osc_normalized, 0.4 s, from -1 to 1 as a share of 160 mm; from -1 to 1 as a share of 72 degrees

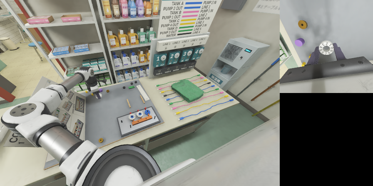R 831 105 67, 0 0 -100, -99 -13 0, 45. Base. Camera 244 -28 631, 64 -24 -73, -36 -93 0

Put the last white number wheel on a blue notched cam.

[-0.339, -0.386, 0.160, -0.003, -0.001, 0.083, 0.37, 0.000, 0.000, 0.000]
